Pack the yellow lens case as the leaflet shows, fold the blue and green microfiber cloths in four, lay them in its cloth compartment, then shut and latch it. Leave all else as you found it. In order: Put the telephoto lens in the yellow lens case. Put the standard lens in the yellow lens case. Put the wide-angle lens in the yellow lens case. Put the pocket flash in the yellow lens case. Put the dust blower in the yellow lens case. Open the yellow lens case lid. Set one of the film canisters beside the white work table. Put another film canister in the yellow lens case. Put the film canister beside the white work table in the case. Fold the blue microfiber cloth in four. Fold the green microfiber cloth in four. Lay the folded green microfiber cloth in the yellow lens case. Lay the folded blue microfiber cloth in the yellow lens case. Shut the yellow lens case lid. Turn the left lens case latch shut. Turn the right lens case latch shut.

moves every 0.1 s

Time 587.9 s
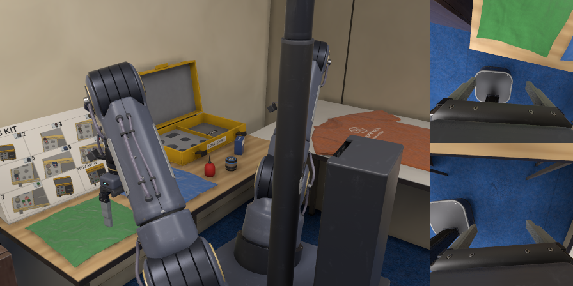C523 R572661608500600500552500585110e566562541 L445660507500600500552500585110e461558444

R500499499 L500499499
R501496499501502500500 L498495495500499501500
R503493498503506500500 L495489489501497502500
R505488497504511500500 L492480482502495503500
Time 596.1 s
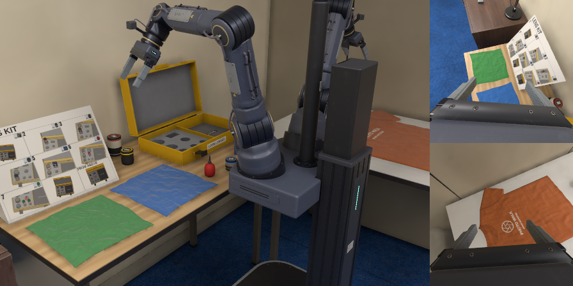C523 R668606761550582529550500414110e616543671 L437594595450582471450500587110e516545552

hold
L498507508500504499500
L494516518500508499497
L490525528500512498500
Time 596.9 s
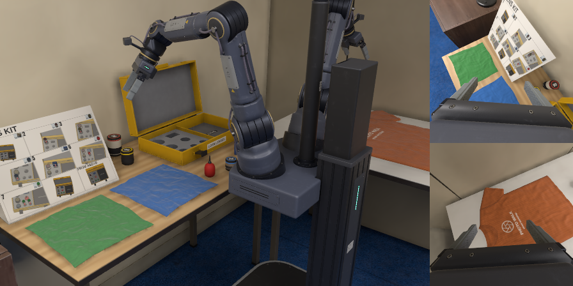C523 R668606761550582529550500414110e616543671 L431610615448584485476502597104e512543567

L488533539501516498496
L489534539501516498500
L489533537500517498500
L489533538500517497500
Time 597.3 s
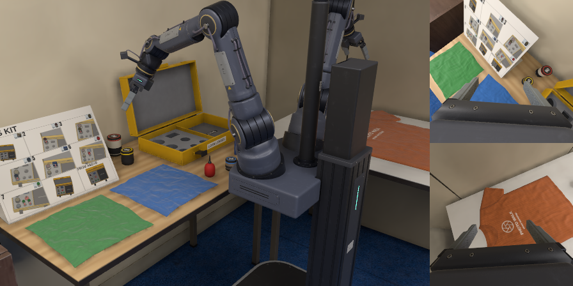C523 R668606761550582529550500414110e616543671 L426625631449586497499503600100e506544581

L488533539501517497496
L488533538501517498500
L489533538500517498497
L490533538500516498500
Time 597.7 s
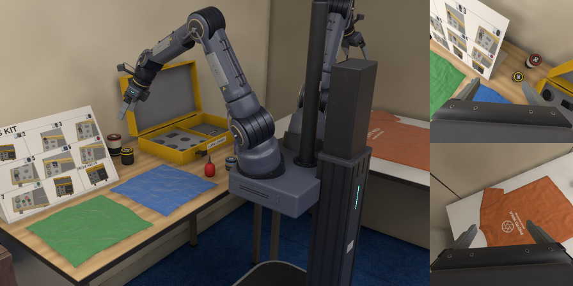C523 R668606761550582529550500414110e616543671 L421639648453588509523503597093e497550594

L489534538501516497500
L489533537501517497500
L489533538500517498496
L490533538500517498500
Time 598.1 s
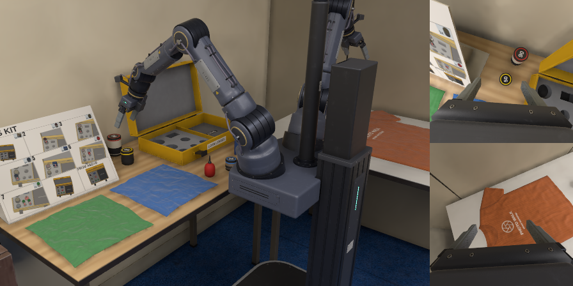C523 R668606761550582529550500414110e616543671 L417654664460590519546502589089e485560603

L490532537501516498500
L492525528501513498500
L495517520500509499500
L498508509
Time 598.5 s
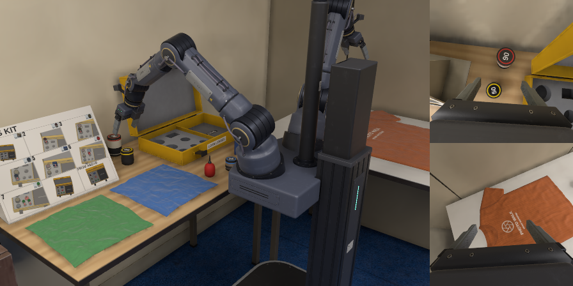C523 R668606761550582529550500414110e616543671 L413665677467591526562500579089e476572609

L500502502501502500500
L500499499
L500499499500500500500
hold
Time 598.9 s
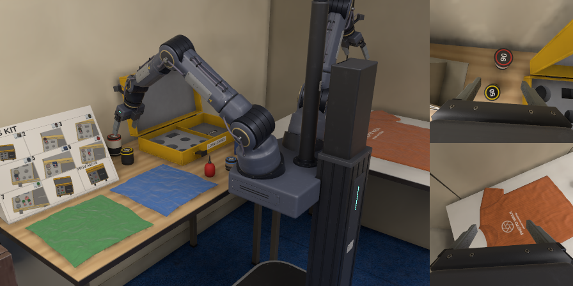C523 R668606761550582529550500413110e616543671 L413666678467591527563500578089e475573609

hold
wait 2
L500499498
L500498498
L501498498
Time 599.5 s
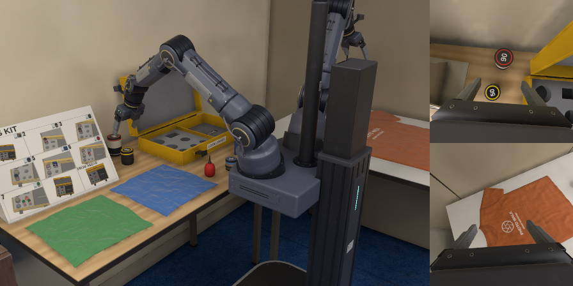C523 R668606761550582529550500414110e616543671 L413665678467591526563500578089e475573609

L501499498
hold
hold
L494505504500500500497
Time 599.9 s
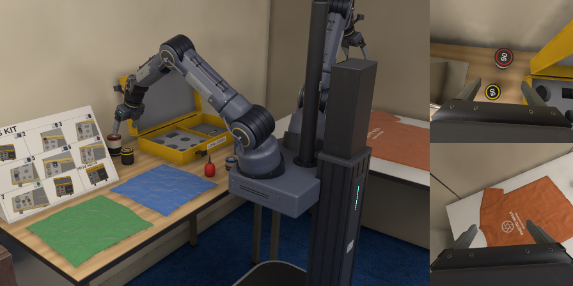C523 R668606761550582529550500414110e616543671 L413666678467591526563500578089e475573609

L487511510500500500495
L481518516
L477521520
L477524520
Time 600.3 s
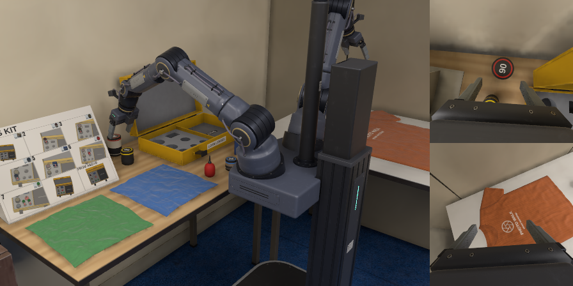C523 R668606761550582529550500414110e616543671 L405674685467591526563500578084e470583615

L479525517
L484525512
L489523508
L492519505
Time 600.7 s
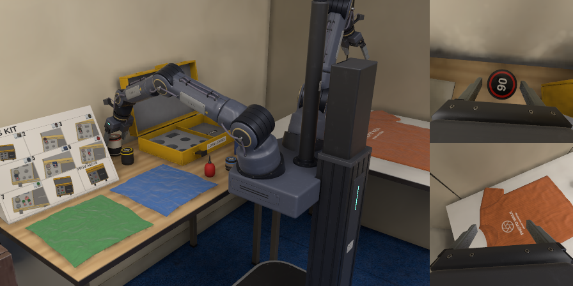C523 R668606761550582529550500414110e616543671 L398684690467591526563500578084e467598621

L495513504
L498506501
hold
hold
hold
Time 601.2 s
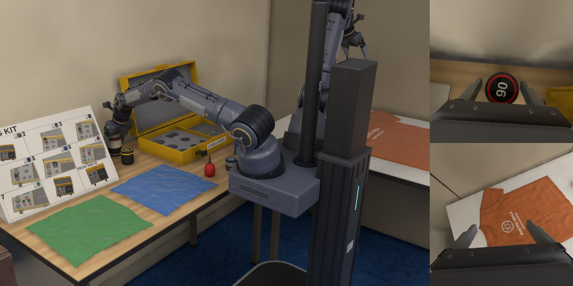C523 R668606761550582529550500414110e616543671 L398687691467591526563500578084e466603623

L500499499501500500496
hold
hold
L501499499500500500496
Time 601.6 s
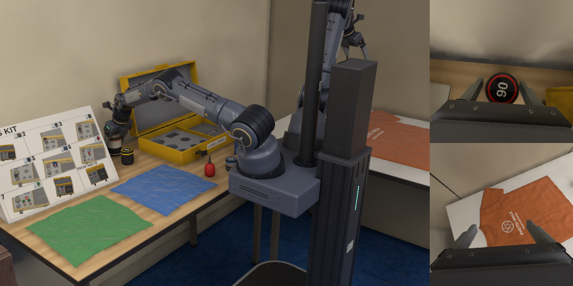C523 R668606761550582529550500414110e616543671 L397687691467591527563500578076e466603623

hold
L500499499500500500496
L500499499
L500499499500500500496
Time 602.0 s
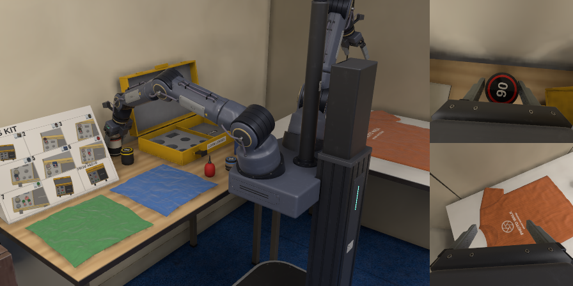C523 R668606761550582529550500414110e616543671 L397687691467591527563500578068e466603623

hold
L501499499500500500496
hold
L500499499500500500496
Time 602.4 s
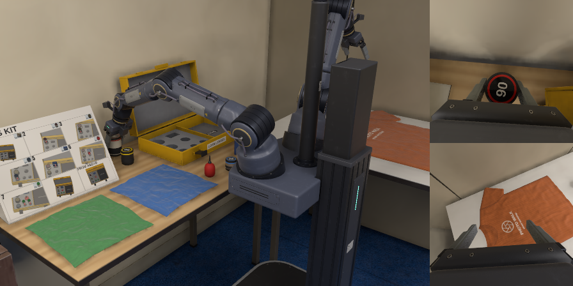C523 R668606761550582529550500414110e616543671 L398687691467591526563500578060e466603623

hold
L500499499500500500496
hold
L501499499500500500496
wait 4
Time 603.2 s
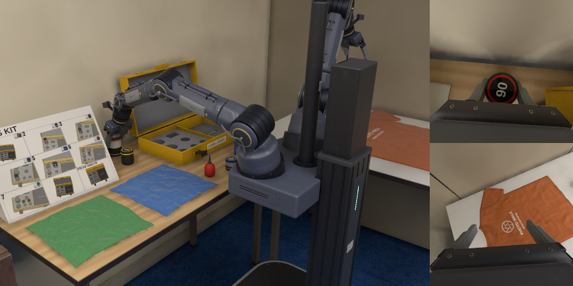C523 R668606761550582529550500414110e616543671 L397687691467591526563500578057e466603623

L501490498
L502480498
L502467498
L505461496
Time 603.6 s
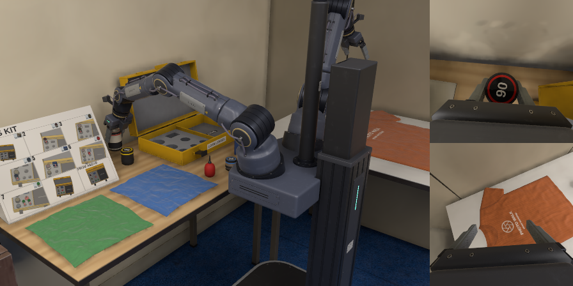C523 R668606761550582529550500414110e616543671 L398678691467591526563500578057e467598622

L511459492
L519466488
L529477485
L536487483
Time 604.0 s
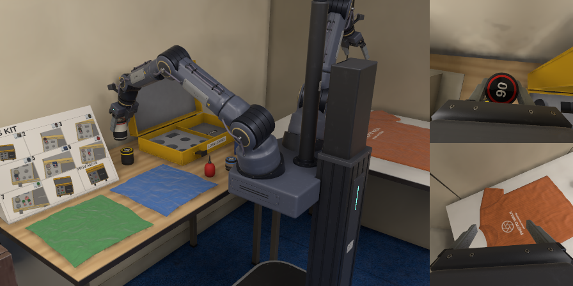C523 R668606761550582529550500413110e616543671 L408666686467591526563500578057e472582616

L540495488
L541496497
L540498509
L536498518
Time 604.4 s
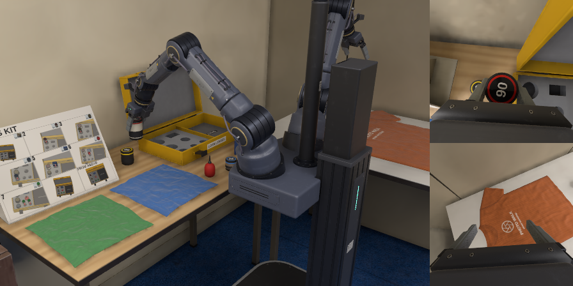C523 R668606761550582529550500413110e616543671 L424666686467591526563500578057e480571615

L532498524
L529498527
L528498528
L526500526
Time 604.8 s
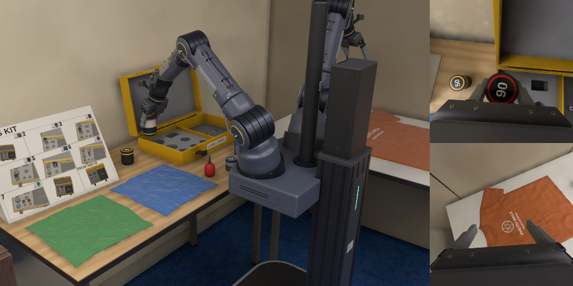C523 R668606761550582529550500414110e616543671 L436665698467591526563500578057e487571623

L523506522e508507516
L516513515
L508518507
L503519501
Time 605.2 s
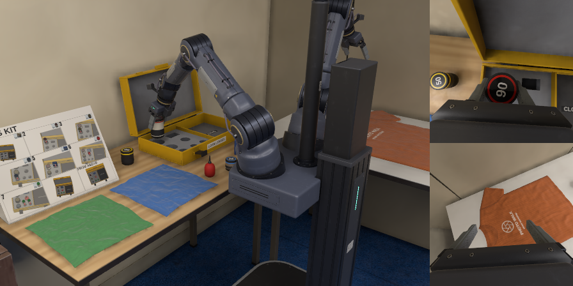C523 R668606761550582529550500414110e616543671 L442672704467591526563500578057e490574629

L501516498
L500510498
L500504499
L500500499
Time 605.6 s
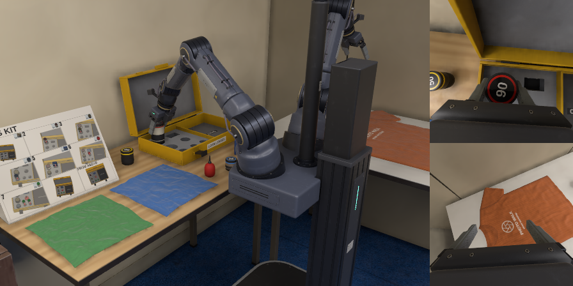C523 R668606761550582529550500414110e616543671 L442676704467591526563500578057e489577631

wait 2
L500500498
L499502499
L499505499
L500507499
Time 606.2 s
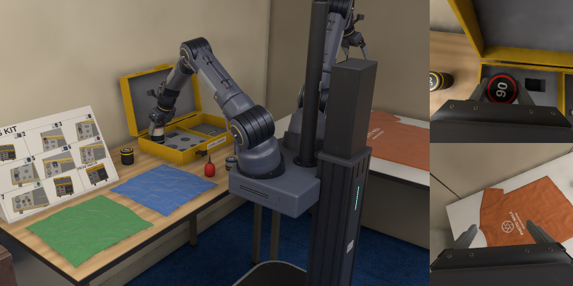C523 R668606761550582529550500414110e616543671 L442678704467591526563500578057e489578632

L501508498
L501508498
L500508499
L500509499
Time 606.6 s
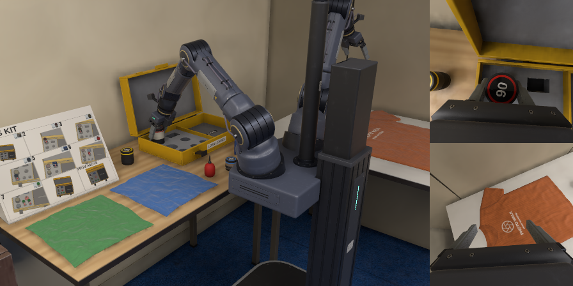C523 R668606761550582529550500414110e616543671 L442682704467591526563500578057e489580633

L500506499
L501503499
L501502499
hold
hold
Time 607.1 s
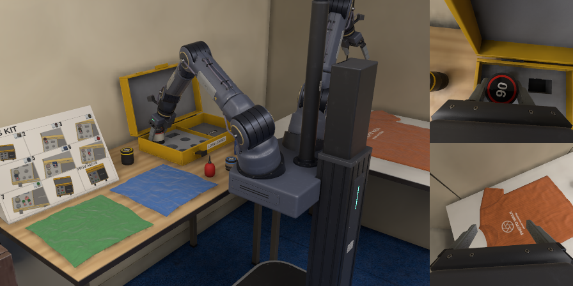C523 R668606761550582529550500414110e616543671 L442684704467591526563500578057e488581634

L501503498500500500504
L501505498
L501506498
L501507498
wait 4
L501508498500500500490
L501510498
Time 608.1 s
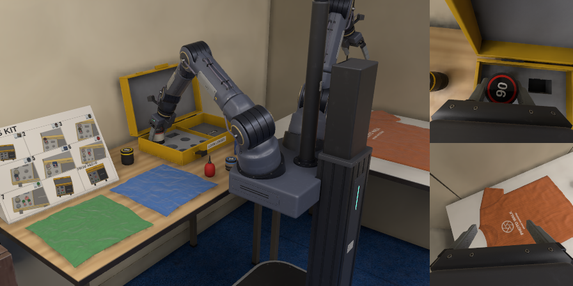C523 R668606761550582529550500414110e616543671 L442684704467590527563500578057e488581634

L501511498
L501512498
hold
hold
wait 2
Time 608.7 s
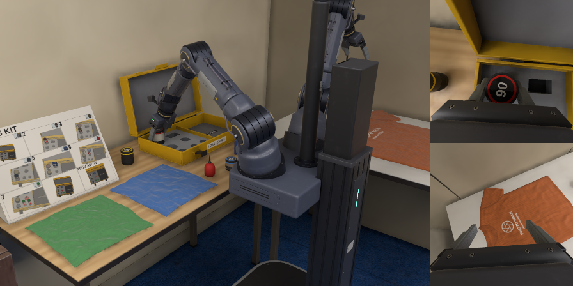C523 R668606761550582529550500414110e616543671 L442684704466590527563500578057e489581634

L501511498499500499505
L501509498
L502506498
L502504498
L502501498
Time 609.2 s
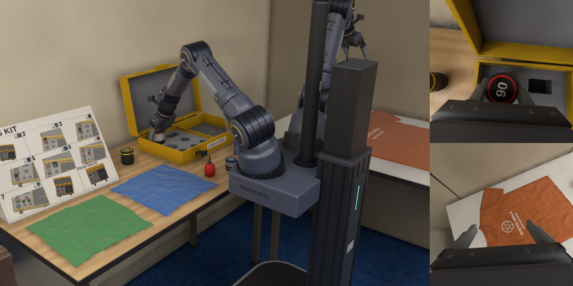C523 R668606761550582529550500414110e616543671 L442684704466590527563500578057e489581634

L502498498
L501497498
L500496498
L500496499
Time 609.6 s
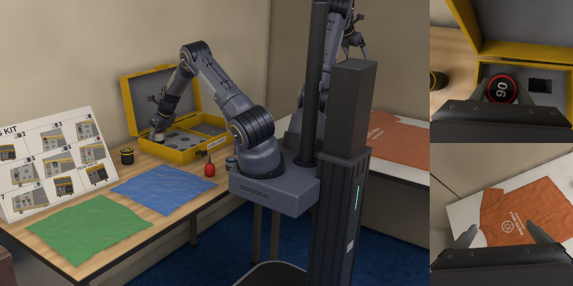C523 R668606762550582529550500414110e616543671 L442684704467591526563500578057e488581634

hold
hold
hold
L500499499
L500500499
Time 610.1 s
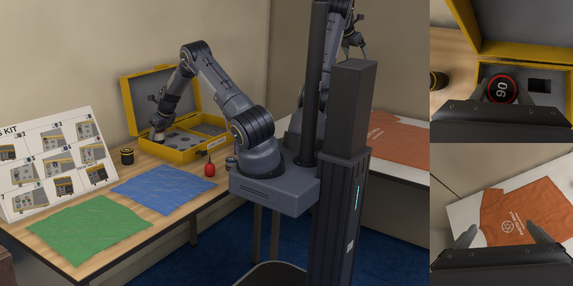C523 R668606761550582529550500413110e616543671 L442683704467591526563500578057e489580634

hold
L500499498
hold
hold
L500499499500500500514
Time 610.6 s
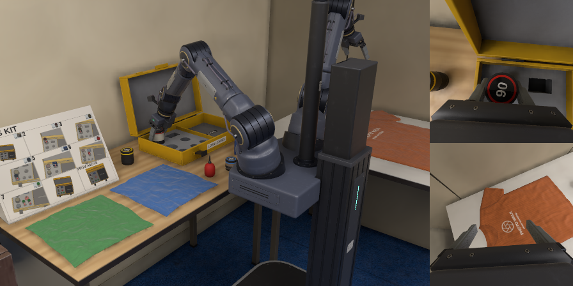C523 R668606761550582529550500414110e616543671 L442684704467591526563500578057e489581634

hold
hold
hold
hold
hold
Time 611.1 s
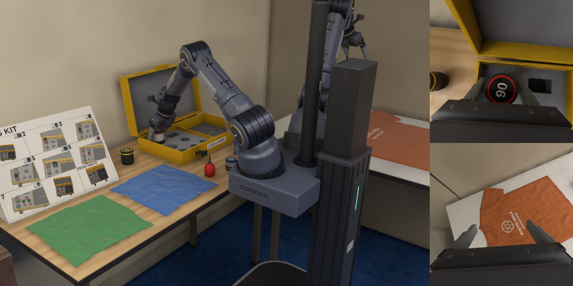C523 R668606761550582529550500414110e616543671 L442684704467591526563500578071e489581634

L502491497
L505481495
L507470493
L505465488
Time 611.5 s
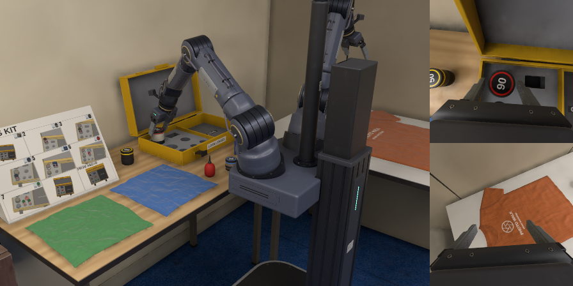C523 R668606761550582529550500414110e616543671 L444675702467591526563500578071e490576631

L495471477
L484484466500500500503
L474494458
L471500455
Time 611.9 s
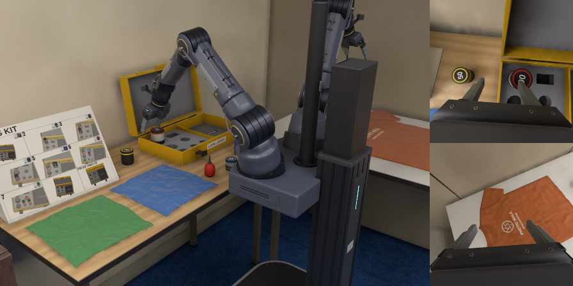C523 R668606761550582529550500414110e616543671 L436669688467591526563500578074e488568620

L471503455
L471504455
L471508459
L471514463
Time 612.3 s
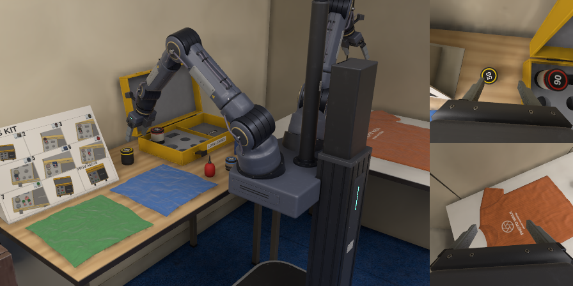C523 R668606761550582529550500414110e616543671 L424672670467591526563500578074e480567609

L477522477
L483527490
L489529501
L492529504
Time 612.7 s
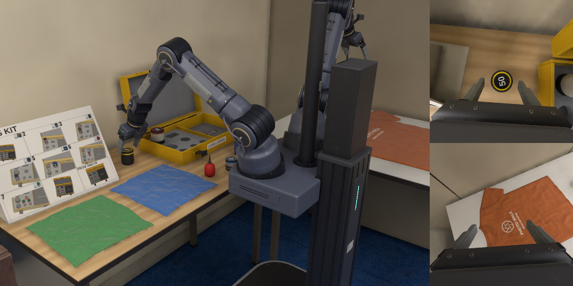C523 R668606761550582529550500414110e616543671 L417683667467591526563500578074e473574608

L494523504
L497516503
L498507501
L500502499
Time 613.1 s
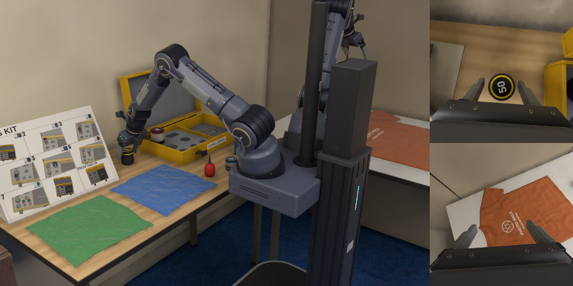C523 R668606761550582529550500414110e616543671 L415689668467591526563500578074e470580611

hold
hold
L500499499500500500496
hold
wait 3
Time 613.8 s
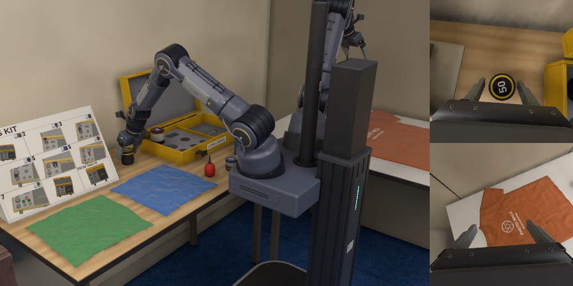C523 R668606761550582529550500414110e616543671 L415689668467591526563500578070e470580611

L501499499500500500496
hold
L500500499501500500496
hold
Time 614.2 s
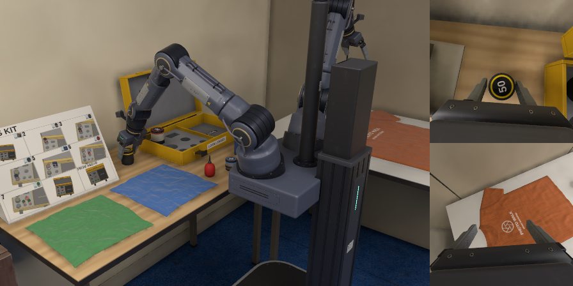C523 R668606761550582529550500414110e616543671 L415689668467591526563500578062e470580611

L500500499500500500496
hold
L501499500500500500496
hold
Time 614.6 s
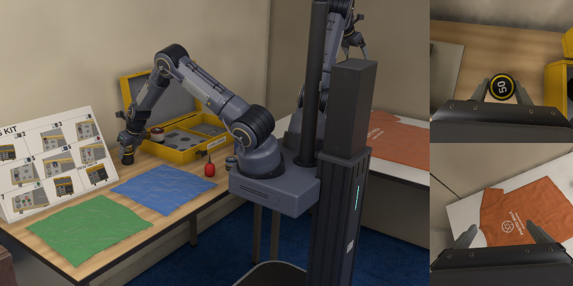C523 R668606761550582529550500414110e616543671 L415689668467591526563500578054e470580611

L500499499500500500496
hold
L500499499500500500496
hold
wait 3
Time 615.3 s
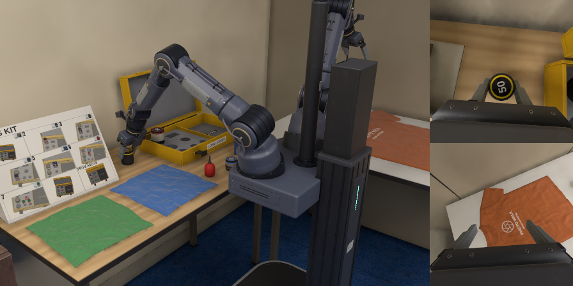C523 R668606761550582529550500414110e616543671 L415689669467591526563500578052e470580611

L501490498
L502479497
L504466498
L507460498
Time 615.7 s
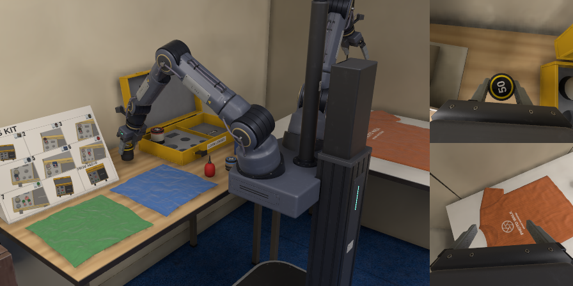C523 R668606761550582529550500414110e616543671 L416682668467591526563500578052e472575609

L514459503
L522467507e517479494
L531478515
L536489518
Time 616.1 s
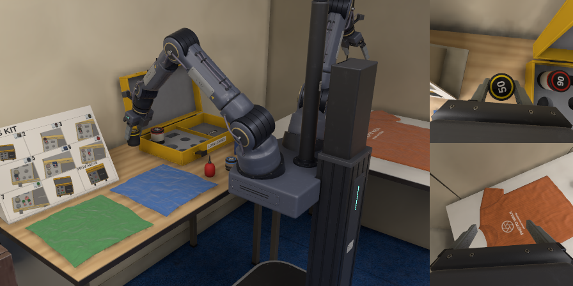C523 R668606761550582529550500413110e616543671 L424669671467591526563500578052e480566606

L539496521
L539498522
L539499521
L539499520
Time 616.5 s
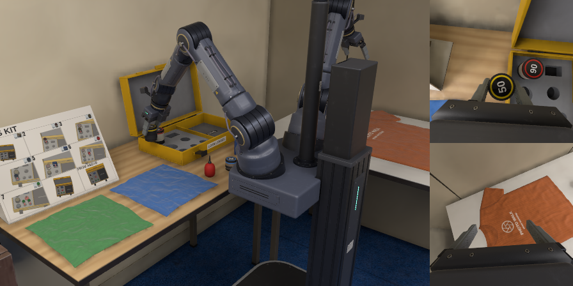C523 R668606761550582529550500414110e616543671 L441668680467591526563500578052e490562614

L539499521
L538500521
L530507516
L521515510
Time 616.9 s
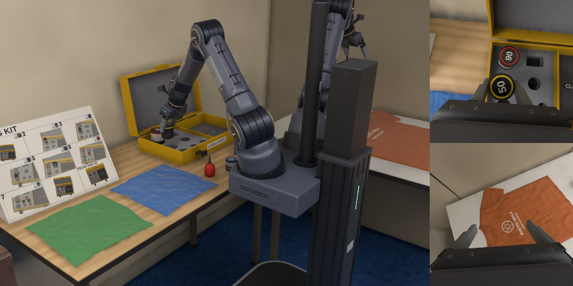C523 R668606761550582529550500414110e616543671 L456669689467591526563500578052e500561622

L511519504
L503519501
L501516499
L500510499
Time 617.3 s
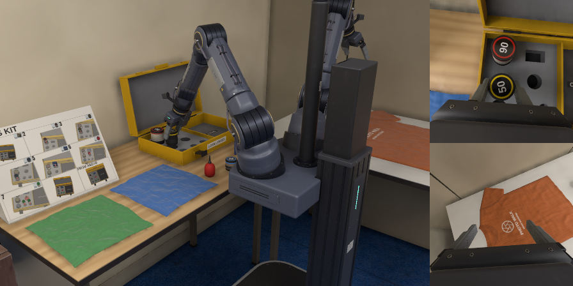C523 R668606761550582529550500414110e616543671 L459677690467591526563500578052e501565628

L500504499
hold
L500499498
hold
hold
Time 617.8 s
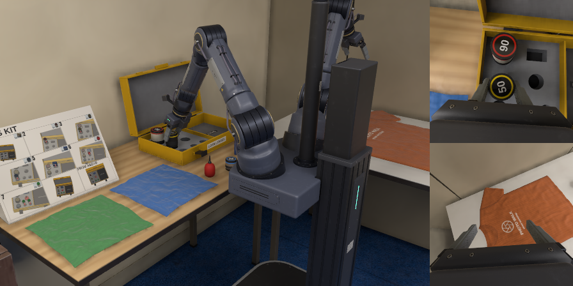C523 R668606761550582529550500414110e616543671 L459679690467591526563500578052e501566629

L500499499
L499501499
L499504499
L499507499
L500509499
